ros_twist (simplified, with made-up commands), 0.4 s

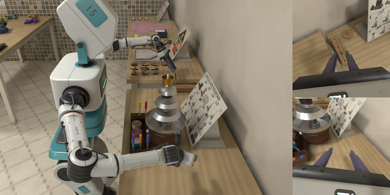R 530 -265 136, 38 66 -64, 87 -50 0, 74. L 565 556 183, 53 -15 -83, -33 -94 -4, 37. Base. Camera 336 -1056 910, 1 86 -51, 100 -2 0

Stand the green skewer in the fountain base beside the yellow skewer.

right_twist: {linear: {x: 0.000, y: 0.000, z: 0.000}, angular: {x: 0.00, y: 0.00, z: 0.00}}
right_gripper: {position: 0.074}
left_twist: {linear: {x: 0.013, y: -0.003, z: -0.034}, angular: {x: 0.01, y: -0.02, z: 0.00}}
left_gripper: {position: 0.037}
cmd_vel: {linear: {x: 0.000, y: 0.000}, angular: {z: 0.000}}
